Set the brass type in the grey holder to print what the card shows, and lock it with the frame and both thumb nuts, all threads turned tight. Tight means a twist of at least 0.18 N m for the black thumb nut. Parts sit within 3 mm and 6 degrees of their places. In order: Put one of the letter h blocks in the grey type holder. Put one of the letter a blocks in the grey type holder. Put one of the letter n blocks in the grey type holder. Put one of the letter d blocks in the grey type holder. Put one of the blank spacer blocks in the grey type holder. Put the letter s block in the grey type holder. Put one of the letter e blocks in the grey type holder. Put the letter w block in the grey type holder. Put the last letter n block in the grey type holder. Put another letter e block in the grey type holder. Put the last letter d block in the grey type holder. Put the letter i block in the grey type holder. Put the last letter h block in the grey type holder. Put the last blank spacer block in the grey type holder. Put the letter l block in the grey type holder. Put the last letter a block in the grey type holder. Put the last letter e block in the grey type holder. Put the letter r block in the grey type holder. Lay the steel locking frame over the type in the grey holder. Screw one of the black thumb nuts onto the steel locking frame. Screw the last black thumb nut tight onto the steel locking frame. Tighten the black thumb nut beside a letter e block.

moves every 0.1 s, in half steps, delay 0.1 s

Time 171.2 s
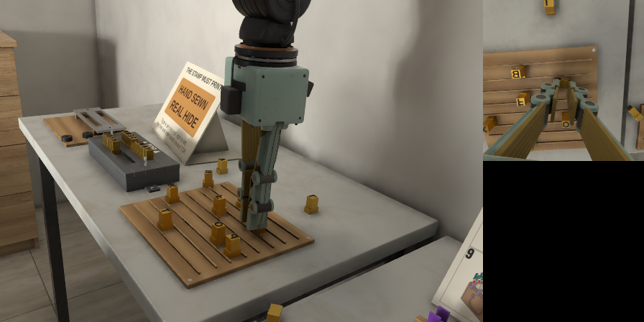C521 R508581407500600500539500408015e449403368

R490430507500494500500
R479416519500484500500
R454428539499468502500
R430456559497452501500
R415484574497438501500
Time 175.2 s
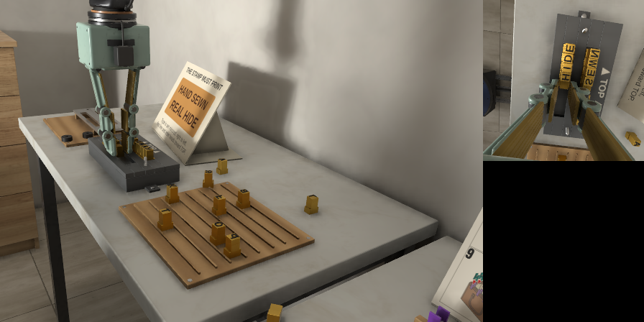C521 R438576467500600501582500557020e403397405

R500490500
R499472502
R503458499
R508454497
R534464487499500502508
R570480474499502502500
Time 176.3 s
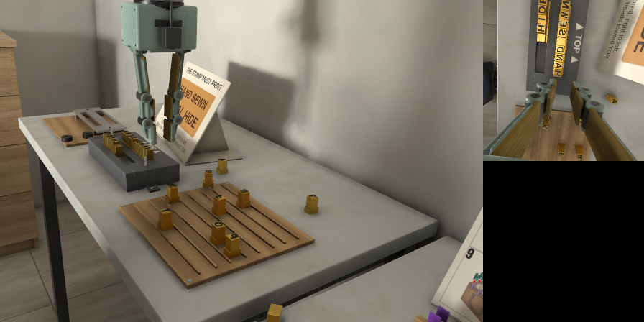C521 R464566458499600501583500556028e416395394

R621502457
R622504455
R620504456499502497500
R619504458
R620504456500502496500
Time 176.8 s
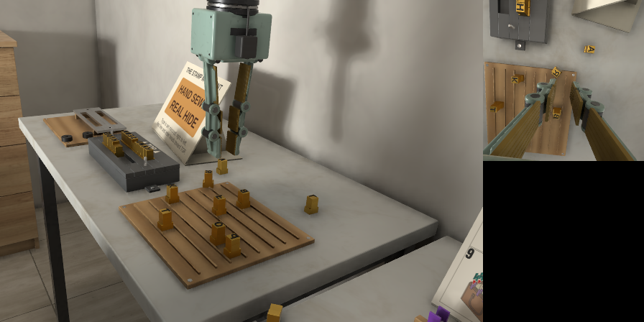C521 R497566446498600500584501555028e435403385

R619504458
R612508459500502496500
R596514466500502496500
R577518473500502496500
R554520482
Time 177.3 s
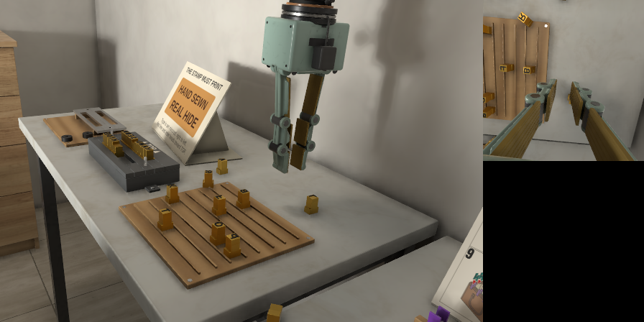C521 R527568435498600500585502553028e452415378

R530520491
R512516499
hold
hold
hold
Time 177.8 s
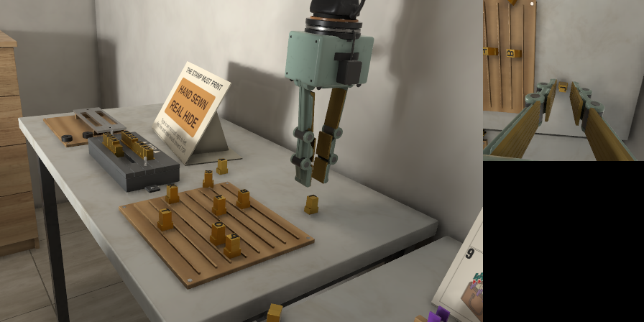C521 R535572432499600500585501553028e456421377

hold
R500514500
R500530500
R500544500
R500546500
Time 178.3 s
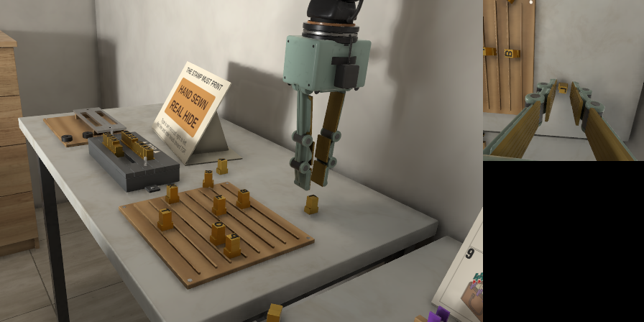C521 R535575432500600500585500553028e457422377

R500536500
R500524500
hold
R500502500
hold
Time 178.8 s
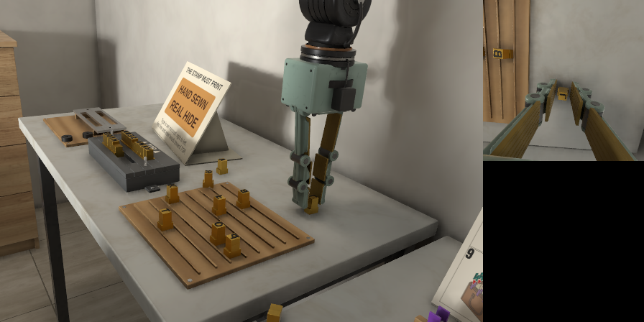C521 R535583432500600500585500553028e459427379

R500500500500498500472
hold
hold
hold
hold
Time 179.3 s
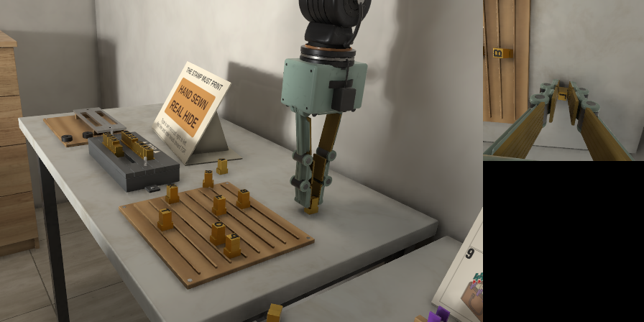C521 R535583432500600500584500554015e459426379

hold
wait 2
R500482500
R498460499500502500500
R493428501500506500500
R484410506500514500500
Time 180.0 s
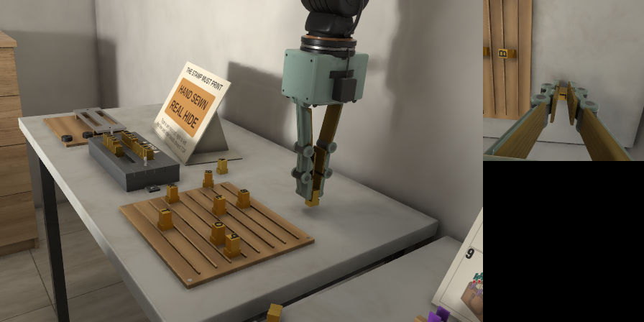C521 R535577432500600500585500553015e458424378

R462420512499534502500
R442446518497556501500
R429476523497566503500
R423490527498570504500
R423498525499572502500
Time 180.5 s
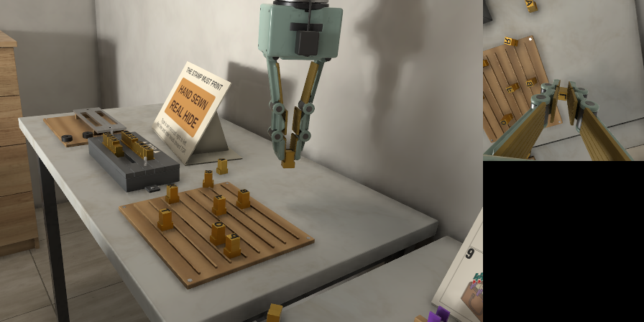C521 R521562437501600500599499511015e447408378

R423500525501572503500
R422498525501572503500
R423498525500570504500
R423496525500572504500
R423498525501572503500
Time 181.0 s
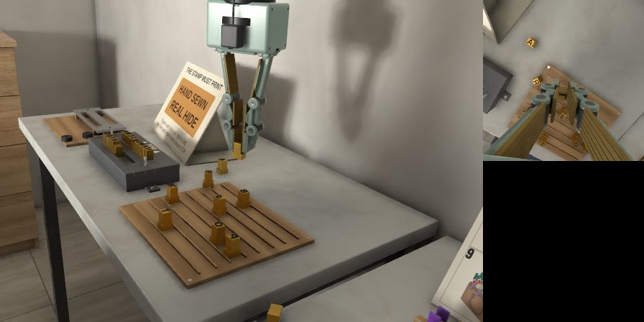C521 R500562444501600501584500445015e435400382

R422496525499572502500
R423498525499570502500
R426498524501568503500
R427498522501568503500
R427498522501568503500
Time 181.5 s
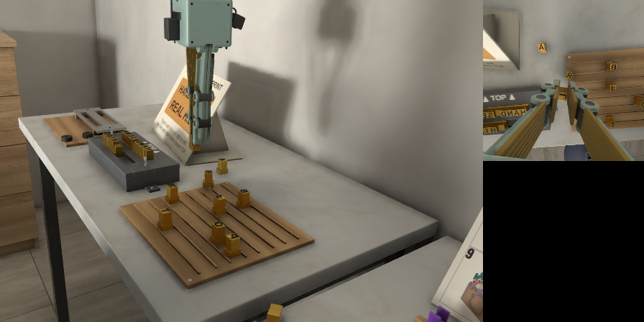C521 R480562450502600501532500405015e423394387

R426498524501570503500
R426496524500570504500
R426496524501568503500
R426500524499568502500
R426498524499568502500
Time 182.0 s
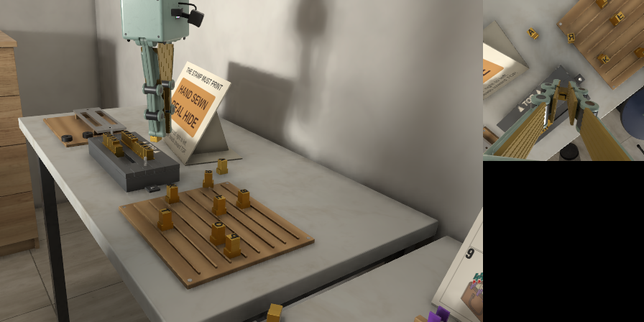C521 R460561457502600501467501406015e412390392

R429498521501566503500
R437500520501560503500
R446506518501548503500
R461516514501536503500
R474526508501524503500
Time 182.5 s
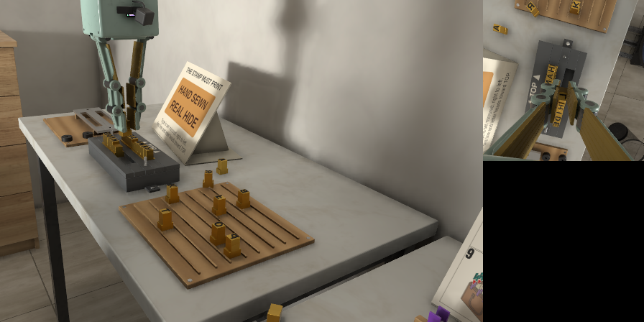C521 R443562462502600500423501436015e402388396

R489540504501512503500
R497546501
R500536500
R500518500
R501506498
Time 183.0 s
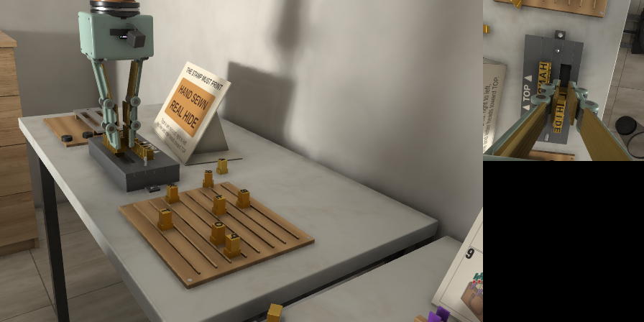C521 R440572463500600500418500443015e403393402

hold
hold
hold
R499508502
R498518505
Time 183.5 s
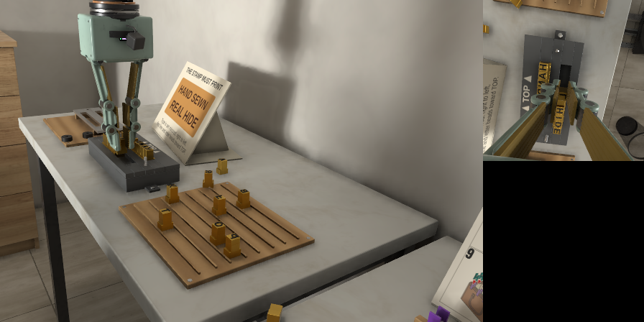C521 R440572463501600500418501443015e403394402

R498520505
R497516503
R498506504
hold
hold
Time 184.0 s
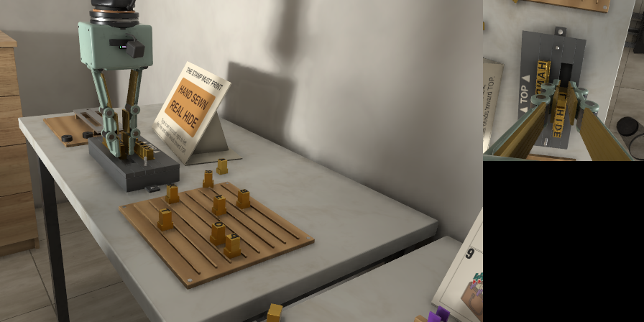C521 R440576464501600500418500443015e404396404

R500502500
R500502500500500500510
R500502500500500500505
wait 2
R500498500
R500484500
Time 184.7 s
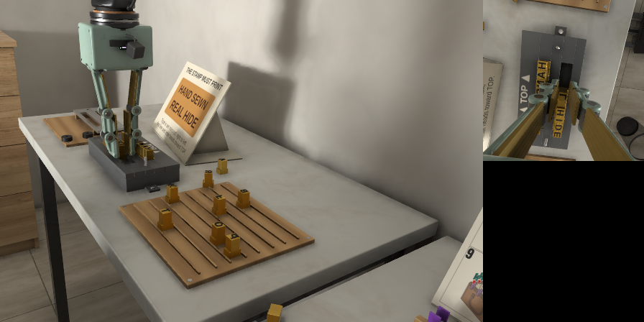C521 R440576464501600500418500443020e404396404

R500468500
R504456500
R513458501498500499508
R544472504
R577484508
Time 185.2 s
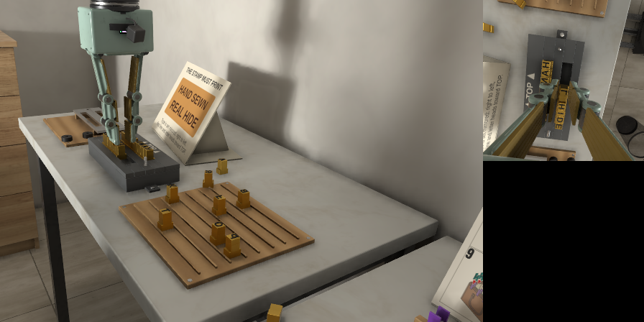C521 R441568464501600500418501443020e402392400

R603498508499502502500
R613504510
R620506511502502501500
R620506509
R612510508
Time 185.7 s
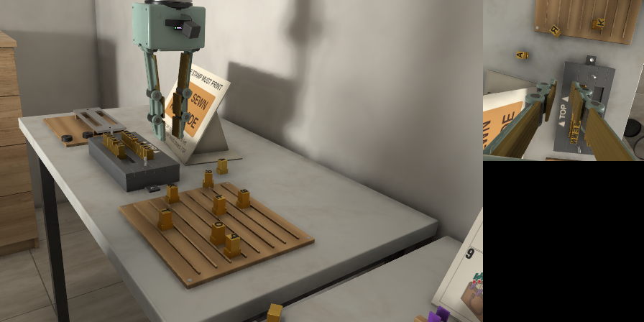C521 R467566467499600499417499444028e417400399

R599514508502502496500
R582518508
R563520506502502496500
R537522505
R516518503
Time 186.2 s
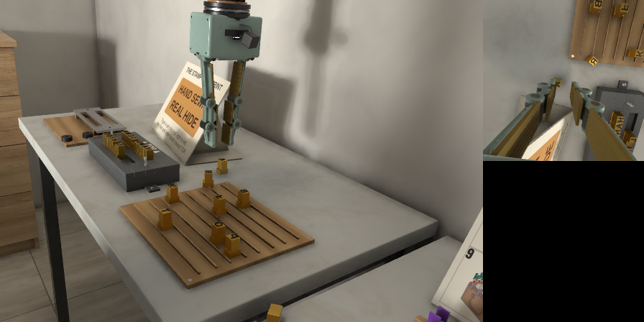C521 R492570469498600499417498445028e431414399

hold
hold
R500500500
hold
hold
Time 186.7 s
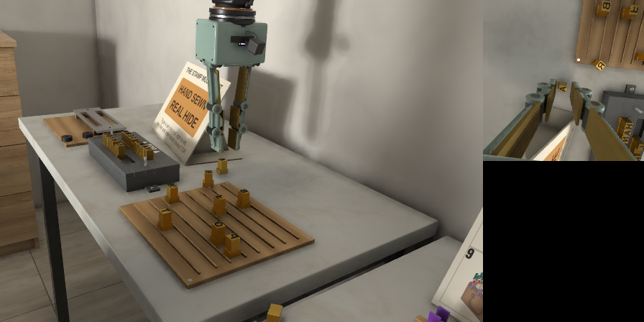C521 R494572469500600500417500445028e432415399

hold
R500514500
R500530500
R500544500
R498544499
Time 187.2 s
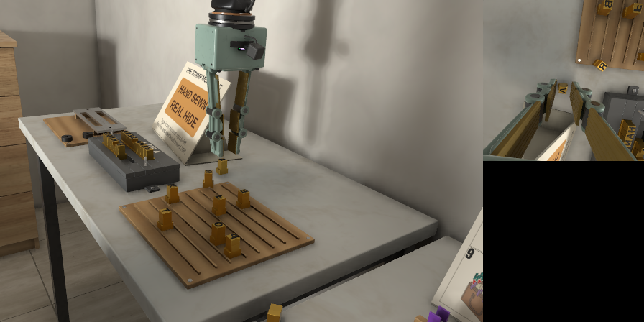C521 R494575469500600500417500445028e433417400

R498536499
R500524500
R500508500
R500502500
hold
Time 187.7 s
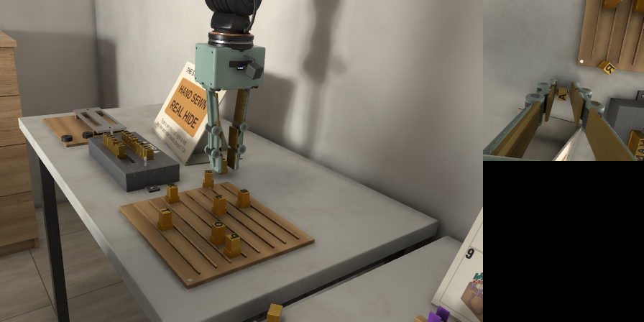C521 R494583469500600500417499445028e435422402

R500500500500498500472
hold
hold
hold
hold
